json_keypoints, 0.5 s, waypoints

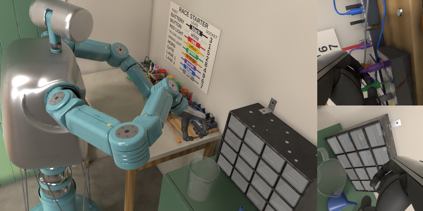R 477 -370 296, 4 -50 -87, 100 9 0, 12, tips 17 28 107, 17 66 108, 7 43 74. L 628 211 70, 17 84 -51, -98 16 -7, 1, tips 17 -35 107, 19 -56 108, 7 -45 62. Base. Camera 11 -1044 994, 34 75 -58, 93 -35 9
{"right": {"points": [472.0, -310.1, 400.0, 461.4, -371.4, 296.2, 493.2, -368.5, 296.2], "thumb": [17.2, 27.8, 106.6], "index": [17.3, 66.5, 107.8], "middle": [6.6, 43.1, 73.7]}, "left": {"points": [607.4, 110.6, 131.5, 617.9, 213.0, 69.0, 638.2, 209.7, 70.4], "thumb": [17.5, -34.7, 106.7], "index": [18.5, -55.8, 108.4], "middle": [6.8, -44.9, 62.2]}, "base": [0.0, 0.0, 0.000]}

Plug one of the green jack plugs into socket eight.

{"right": {"points": [472.1, -310.0, 400.0, 461.4, -371.4, 296.2, 493.3, -368.5, 296.1], "thumb": [17.1, 27.7, 106.6], "index": [17.1, 67.1, 108.1], "middle": [6.6, 43.1, 73.8]}, "left": {"points": [606.8, 111.2, 123.5, 617.4, 213.6, 61.0, 637.1, 210.4, 62.4], "thumb": [18.9, -44.8, 101.6], "index": [20.5, -46.8, 103.4], "middle": [6.8, -44.9, 62.1]}}
